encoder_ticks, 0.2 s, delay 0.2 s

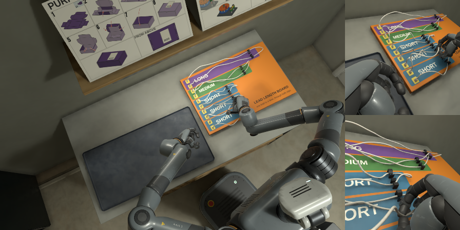R joints 20 68 -65 117 9 -75 133, 491 -292 51, 18 14 -97, 56 -83 -1, 0, tips 18 38 107, 24 51 109, 6 45 63, -14 43 56. L joints 83 60 -101 115 110 -26 42, 457 5 165, -59 -42 -69, -79 48 38, 10, tips 17 -28 108, 26 -65 109, 6 -44 75, -13 -40 66. Torso joints 759. Base. Camera 286 218 1508, 25 -14 -96, -63 -77 -5
2277,2822,1312,3385,2147,1198,3563,0,18,38,107,24,51,109,6,45,63,-14,43,56,2993,2728,898,3352,3294,1749,2531,10,17,-28,108,26,-65,109,6,-44,75,-13,-40,66,759,0,0,2048

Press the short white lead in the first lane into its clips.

2325,2766,1333,3307,2222,1130,3585,0,19,45,104,24,44,105,6,45,63,-13,43,56,2991,2726,897,3350,3294,1750,2530,10,17,-28,108,25,-65,109,6,-44,75,-13,-40,66,760,0,0,2048
